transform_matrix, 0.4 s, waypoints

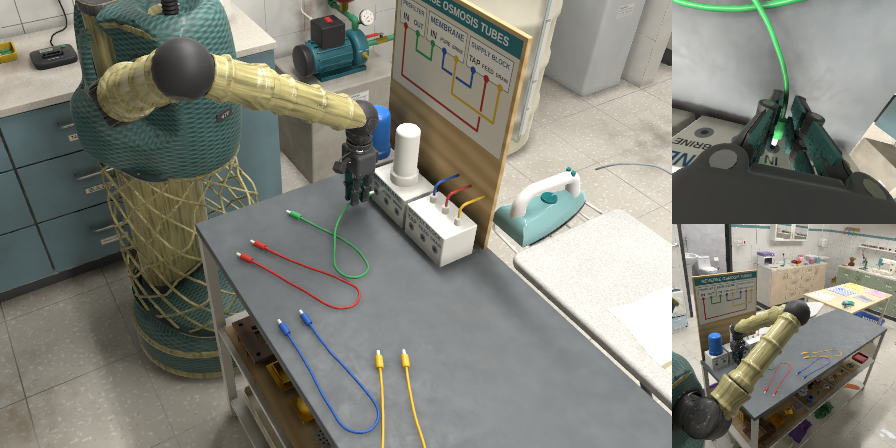R 631 17 53, -1 0 -100, -91 42 1, 14. Camera 1343 -1105 1122, -43 62 -66, 82 57 1
matrix: -0.416 -0.909 -0.005 0.631 -0.909 0.416 0.001 0.017 0.002 0.005 -1.000 0.053; gripper: 0.014

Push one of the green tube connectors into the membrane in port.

matrix: -0.417 -0.909 -0.005 0.635 -0.909 0.417 0.001 0.026 0.001 0.005 -1.000 0.053; gripper: 0.000
